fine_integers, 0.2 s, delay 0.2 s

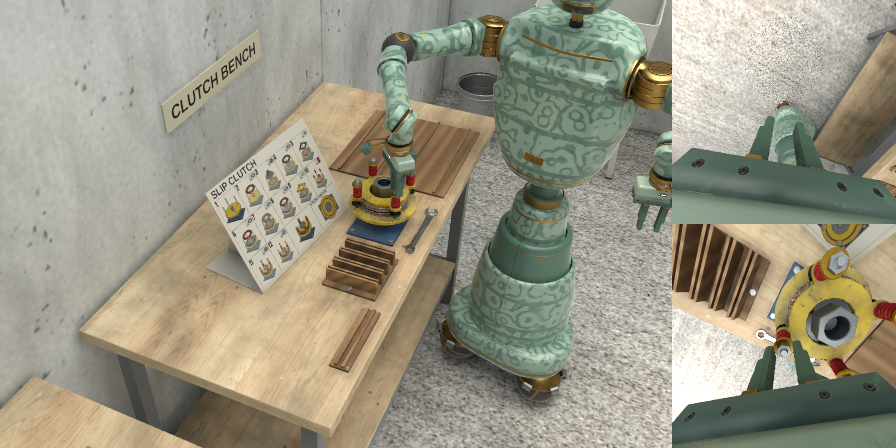R 560 -199 160, 0 0 -100, -56 -83 0, 25. L 371 391 215, 0 0 -100, 42 -91 0, 27. Base. Camera 1834 631 1273, -60 -49 -63, -63 78 -1
55952,-19926,16036,-30035,9164,17,2489,37071,39056,21550,30630,6824,-70,2740,0,0,0

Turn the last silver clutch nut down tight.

55908,-19938,15997,-30268,8396,26,2541,37047,39037,21566,30631,6824,-67,2740,1,-10,2
